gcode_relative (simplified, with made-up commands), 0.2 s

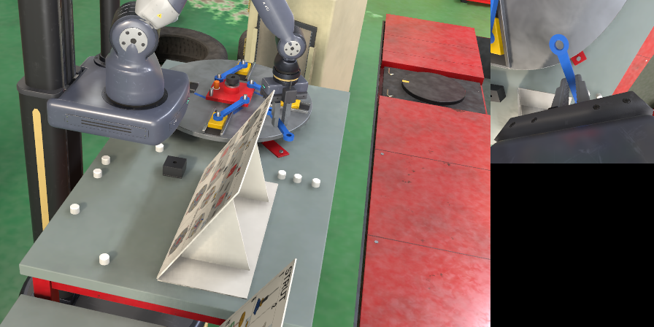R 424 90 114, 0 0 -100, 87 50 0, 15. Base. Camera 546 -1459 1011, -11 82 -56, 98 19 9

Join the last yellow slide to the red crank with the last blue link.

G91 G1 X-40.4 Y34.9 Z13.9 A-0.2 B0.2 C9.9 S0.5
